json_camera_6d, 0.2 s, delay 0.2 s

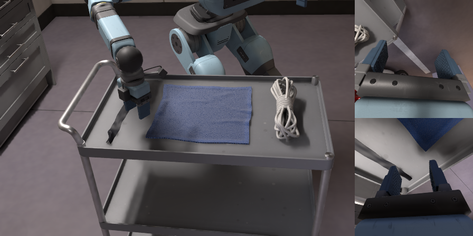R -123 -27 1301, 8 80 59, 69 39 -62, 56. L 468 -416 1467, 8 80 59, 81 -39 43, 94. Camera 1680, -8 -80 -59
{"right": {"position": [-0.123, -0.027, 1.301], "rotation": [0.724, -0.452, 0.521, 0.686, 0.389, -0.615], "gripper": 0.056}, "left": {"position": [0.468, -0.416, 1.467], "rotation": [-0.577, -0.445, 0.684, 0.813, -0.394, 0.429], "gripper": 0.094}}

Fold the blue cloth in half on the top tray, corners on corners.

{"right": {"position": [-0.095, -0.008, 1.322], "rotation": [0.217, -0.589, 0.779, 0.973, 0.070, -0.218], "gripper": 0.056}, "left": {"position": [0.468, -0.416, 1.467], "rotation": [-0.577, -0.445, 0.684, 0.813, -0.394, 0.429], "gripper": 0.094}}
